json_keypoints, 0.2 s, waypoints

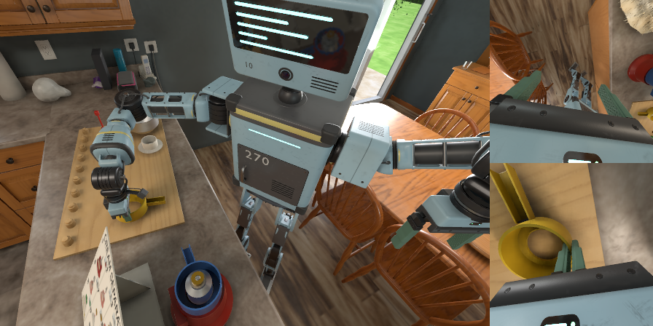R 420 -394 53, 1 0 -100, 71 70 1, 5. L 271 404 388, 0 0 -100, 49 -87 0, 110. Base. Camera 652 164 797, -66 -30 -69, -47 88 6
{"right": {"points": [418.9, -394.3, 172.7, 411.1, -402.6, 52.6, 428.7, -385.2, 52.8]}, "left": {"points": [270.6, 403.3, 507.8, 302.5, 346.9, 387.7, 239.4, 460.6, 387.9]}, "base": [0.0, 0.0, 0.000]}

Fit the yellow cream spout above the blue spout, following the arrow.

{"right": {"points": [418.7, -394.4, 177.7, 412.8, -401.0, 57.6, 427.0, -386.9, 57.8]}, "left": {"points": [270.8, 403.1, 507.9, 302.6, 346.6, 387.8, 239.5, 460.3, 388.0]}}
